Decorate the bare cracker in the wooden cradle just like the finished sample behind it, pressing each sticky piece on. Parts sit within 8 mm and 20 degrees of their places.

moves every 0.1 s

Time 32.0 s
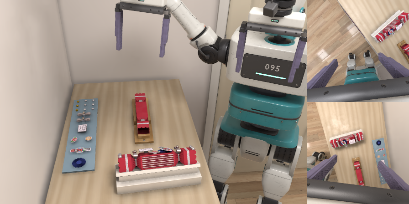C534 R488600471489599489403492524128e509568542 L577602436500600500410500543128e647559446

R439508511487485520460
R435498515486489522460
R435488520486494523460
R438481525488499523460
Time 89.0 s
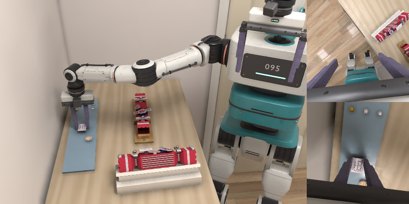C534 R423710518500600500599500512037e494630494 L577602436500600500410500543128e647559446

hold
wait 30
R500492500
R501482500
R504471501
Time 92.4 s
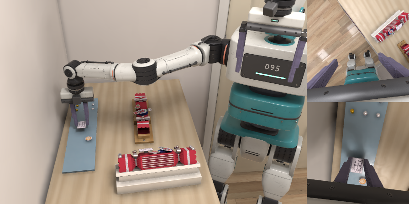C534 R424704518500600500599500512037e494628493 L577602436500600500410500543128e647559446

R510464504
R527467512e513477481
R544475520500501500500e520479474
R554483524e522485474
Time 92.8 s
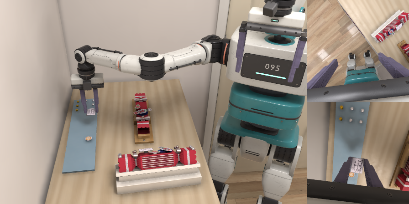C534 R438691524499600500599501511037e500619485 L577602436500600500410500543128e647559446

R557490526e521490478
R558494527501501499500e519491482
R558494527e516490487
R558494527
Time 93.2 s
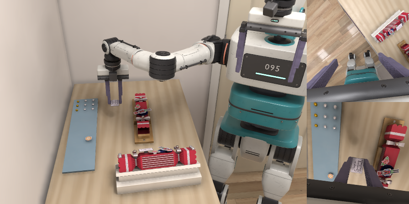C534 R462688535498600500599502510037e509614476 L577602436500600500410500543128e647559446

R557494527500501498500
R553494525
R548497522
R539505516
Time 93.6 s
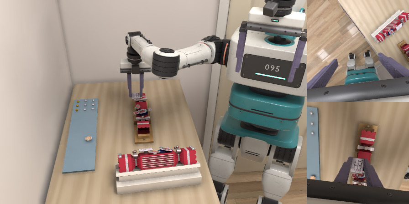C534 R484686545499600499600501509037e511611475 L577602436500600500410500543128e647560446

R528514511501501499500
R515521506
R505523503
R501519501
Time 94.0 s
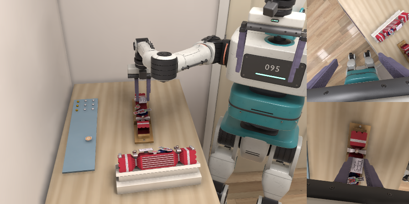C534 R490695547499600500600501508037e510614475 L577602436500600500410500543128e647560446

R500513500
R500507500
hold
hold
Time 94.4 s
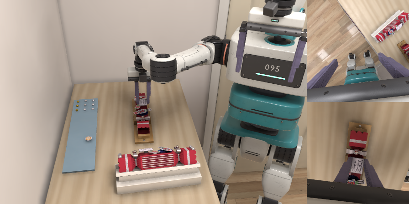C534 R490697547500600500600500508037e509616475 L577602436500600500410500543128e647560446

hold
R500500500500500500508
hold
hold
